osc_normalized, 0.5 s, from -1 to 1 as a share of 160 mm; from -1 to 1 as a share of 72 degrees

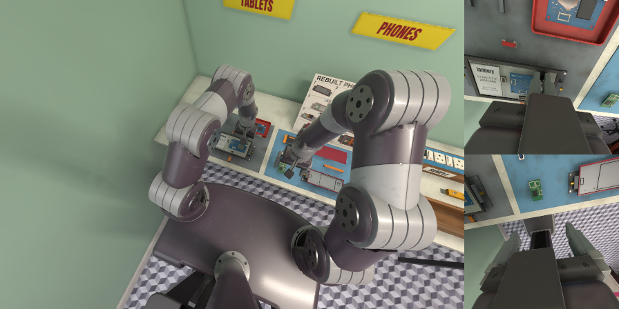R 338 -91 165, 0 0 -100, 0 -100 0, 94. L 467 135 49, 1 0 -100, -1 -100 0, 9. Camera 1 23 842, 41 16 -90, 36 -93 0

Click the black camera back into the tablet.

[0.000, 0.000, 0.000, 0.000, 0.000, 0.000, -1.00, -0.002, -0.005, -0.068, 0.000, 0.000, 0.000, 1.00]
